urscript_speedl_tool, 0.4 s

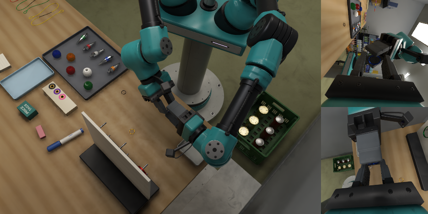R 55 808 442, 48 71 -52, -73 0 -68, 29. L 71 803 424, -68 0 73, 0 -100 0, 42. Camera 972, 4 88 48, 100 -4 0

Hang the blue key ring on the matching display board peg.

speedl(in_tool([-0.022, 0.014, -0.013, -0.05, -0.07, 0.10]), a=5) # right
rq_move(254) # right
speedl(in_tool([-0.003, -0.003, -0.048, 0.12, 0.00, -0.01]), a=5) # left
rq_move(142) # left
